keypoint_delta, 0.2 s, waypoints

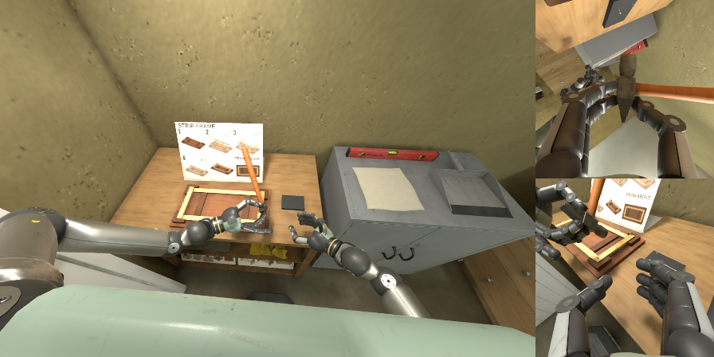R 114 649 288, -60 43 68, 75 0 66, 34, tips 0 -27 145, 23 25 146, 0 24 146, -23 25 147. L -25 600 322, 92 8 40, -30 -52 80, 14, tips 0 16 144, 23 -17 146, 0 -16 146, -23 -78 145. Base. Head 5 52. Camera 765, 0 79 62, 100 0 0

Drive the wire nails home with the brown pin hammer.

R503504499496500497503499503t500500500i500499500m500499500r500500500 L501492499499524498492506519t500482491i500517493m500516493r500500500 B500500500
